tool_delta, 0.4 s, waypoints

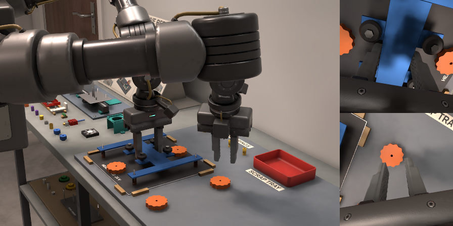R 121 503 1049, 6 98 19, 95 0 -30, 26. L -57 554 1177, 0 100 0, -85 0 -52, 44. Camera 1456, 0 36 93, 100 1 0

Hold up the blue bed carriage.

R500500500500500500500 L500500470500500501490
